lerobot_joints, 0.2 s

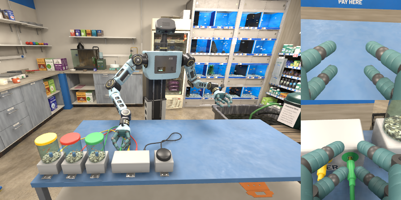R joints 8 49 -31 83 146 31 4, 590 -444 921, 89 -29 -36, -30 -95 0, 15, tips 19 -15 131, 19 16 131, -19 11 129, -19 -10 128. L joints -26 28 13 125 42 -30 79, 496 308 1044, 93 -20 -32, -21 -98 0, 36, tips 19 26 131, 19 -26 131, -19 -26 131, -19 26 131. Torso joints 820. Base. Camera 1200 -480 1411, -89 29 -35, 30 95 1
{"right_j1.pos": 7.5, "right_j2.pos": 48.7, "right_j3.pos": -30.7, "right_j4.pos": 82.8, "right_j5.pos": 146.1, "right_j6.pos": 30.5, "right_j7.pos": 4.5, "right_grip.pos": 13, "right_thumb_x.pos": 18.6, "right_thumb_y.pos": -15.5, "right_thumb_z.pos": 130.7, "right_index_x.pos": 18.6, "right_index_y.pos": 15.6, "right_index_z.pos": 131.1, "right_middle_x.pos": -18.6, "right_middle_y.pos": 11.4, "right_middle_z.pos": 128.7, "right_ring_x.pos": -18.6, "right_ring_y.pos": -10.2, "right_ring_z.pos": 128.2, "left_j1.pos": -26.4, "left_j2.pos": 28.2, "left_j3.pos": 13.0, "left_j4.pos": 125.4, "left_j5.pos": 41.7, "left_j6.pos": -29.7, "left_j7.pos": 79.2, "left_grip.pos": 32, "left_thumb_x.pos": 18.6, "left_thumb_y.pos": 25.8, "left_thumb_z.pos": 131.0, "left_index_x.pos": 18.6, "left_index_y.pos": -25.9, "left_index_z.pos": 131.1, "left_middle_x.pos": -18.6, "left_middle_y.pos": -26.4, "left_middle_z.pos": 131.1, "left_ring_x.pos": -18.6, "left_ring_y.pos": 26.4, "left_ring_z.pos": 131.2, "t1.pos": 820.4, "forward.pos": 0.0, "left.pos": 0.0, "turn_left.pos": 0.0}

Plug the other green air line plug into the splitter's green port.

{"right_j1.pos": 9.7, "right_j2.pos": 47.6, "right_j3.pos": -31.3, "right_j4.pos": 80.4, "right_j5.pos": 146.5, "right_j6.pos": 29.4, "right_j7.pos": 3.7, "right_grip.pos": 14, "right_thumb_x.pos": 18.6, "right_thumb_y.pos": -15.6, "right_thumb_z.pos": 130.6, "right_index_x.pos": 18.6, "right_index_y.pos": 15.8, "right_index_z.pos": 131.2, "right_middle_x.pos": -18.6, "right_middle_y.pos": -7.4, "right_middle_z.pos": 118.7, "right_ring_x.pos": -18.6, "right_ring_y.pos": 8.1, "right_ring_z.pos": 118.4, "left_j1.pos": -26.1, "left_j2.pos": 28.2, "left_j3.pos": 12.8, "left_j4.pos": 125.2, "left_j5.pos": 41.5, "left_j6.pos": -29.8, "left_j7.pos": 79.2, "left_grip.pos": 32, "left_thumb_x.pos": 18.6, "left_thumb_y.pos": 25.9, "left_thumb_z.pos": 130.9, "left_index_x.pos": 18.6, "left_index_y.pos": -26.0, "left_index_z.pos": 131.1, "left_middle_x.pos": -18.6, "left_middle_y.pos": -26.3, "left_middle_z.pos": 131.1, "left_ring_x.pos": -18.6, "left_ring_y.pos": 26.0, "left_ring_z.pos": 131.2, "t1.pos": 820.4, "forward.pos": 0.1, "left.pos": 0.0, "turn_left.pos": 0.0}
